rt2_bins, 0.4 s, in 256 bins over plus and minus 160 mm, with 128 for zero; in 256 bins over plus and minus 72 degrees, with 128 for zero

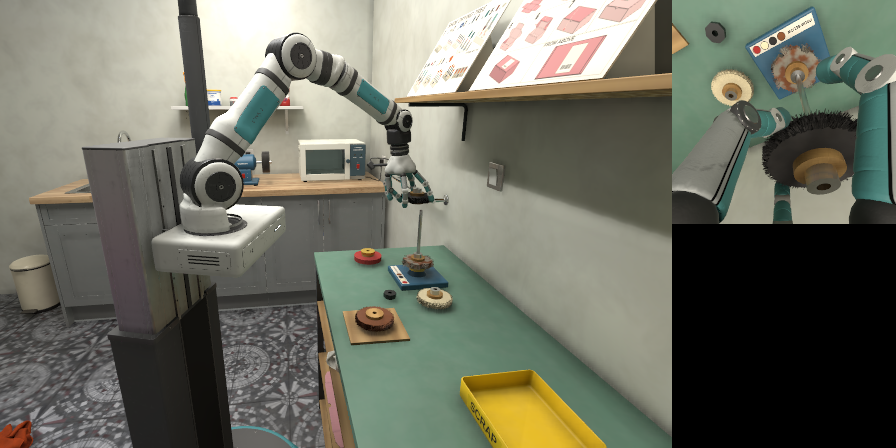R 496 447 1123, 9 5 -99, 88 46 11, 114, tips 0 -4 144, 51 -17 147, 57 76 143, -58 76 143, -51 -17 147. Base. Camera 493 -767 1413, -17 94 -30, 98 18 0

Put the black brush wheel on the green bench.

0 77 117 96 129 127 123 95 128 128 128 128 128 128 128 128 128 128 128 128 128 128 128 128 128 128
